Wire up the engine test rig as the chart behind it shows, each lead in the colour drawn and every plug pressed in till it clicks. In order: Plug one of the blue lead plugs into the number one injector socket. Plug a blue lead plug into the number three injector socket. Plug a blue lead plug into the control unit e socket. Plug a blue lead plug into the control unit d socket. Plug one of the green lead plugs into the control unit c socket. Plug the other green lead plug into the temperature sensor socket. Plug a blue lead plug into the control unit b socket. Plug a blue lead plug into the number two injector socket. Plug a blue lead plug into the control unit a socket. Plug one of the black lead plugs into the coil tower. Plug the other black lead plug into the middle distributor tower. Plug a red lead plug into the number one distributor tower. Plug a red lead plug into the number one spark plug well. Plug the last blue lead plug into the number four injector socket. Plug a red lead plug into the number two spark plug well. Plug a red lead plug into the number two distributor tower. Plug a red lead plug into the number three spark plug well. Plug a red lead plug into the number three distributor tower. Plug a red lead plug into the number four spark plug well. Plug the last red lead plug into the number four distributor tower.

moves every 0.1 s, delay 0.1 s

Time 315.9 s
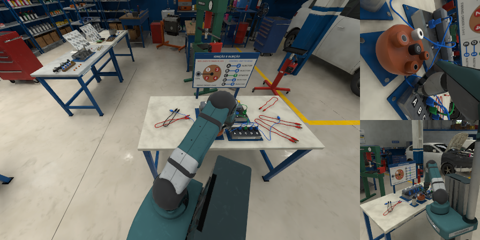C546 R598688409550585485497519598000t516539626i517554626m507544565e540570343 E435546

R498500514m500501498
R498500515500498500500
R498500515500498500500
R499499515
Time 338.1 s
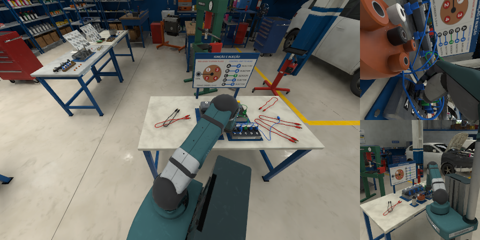C546 R607686413556583505516483597000t505539622i515563626m507545563e543573343 E435546

R500501500t500498500i500502500
R500501500t500496500i500504500
Rt503492501i500504500m500500502
Rt507490502i500503499m500499507
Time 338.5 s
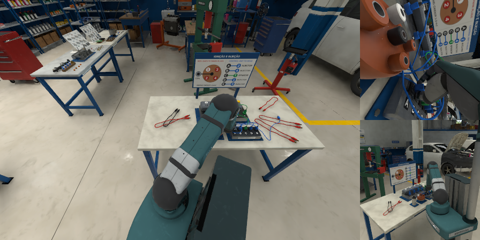C546 R607686412556583505516483597007t506534622i515568626m507545563e543573342 E435546

R499497500t508493502i500499500m499499509
R497492500i500498500m499499507
R494479499500499500500t504499501m499500505
R491466499m500500502
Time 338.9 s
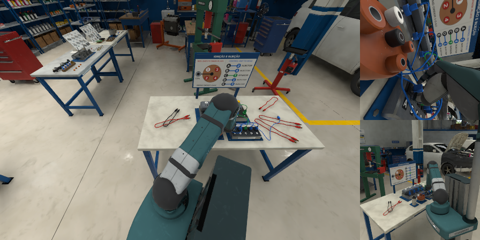C546 R606684412556583505515483597013t513527624i515567626m506543571e542572342 E435546

R490458499500499500500m500500502
R492460499500499500500
R496474500
hold
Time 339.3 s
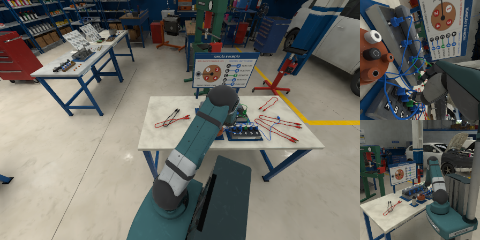C546 R602668412556582506514483598013t515527625i515567626m506543574e537561337 E435546

hold
hold
R498492500494495496500t500498500i500501500
R497487501488490493500
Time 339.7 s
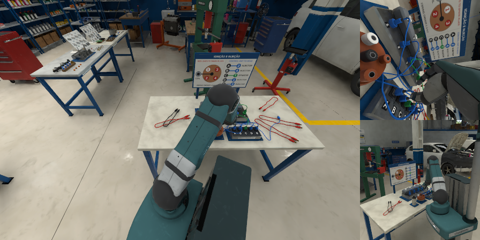C546 R602667412557582505511486598013t515527625i515567626m506543574e535559336 E435546

R497498502488489492500
R498517501491491494500
R499524500494495496500
R499519500497497498500
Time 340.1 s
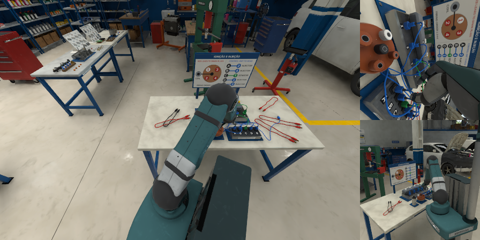C546 R601670412564577502498499600015t514525625i515568626m506543574e535561337 E435546

R499511500
hold
hold
hold
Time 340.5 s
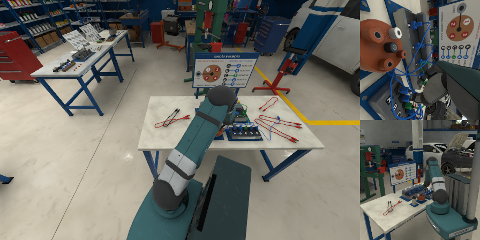C546 R601673412565576502497500600015t514525625i515568626m506543574e536562338 E435546

R503507500
R507515501500501500500
R510519502
R510518502500501500500
R509514501500501500500
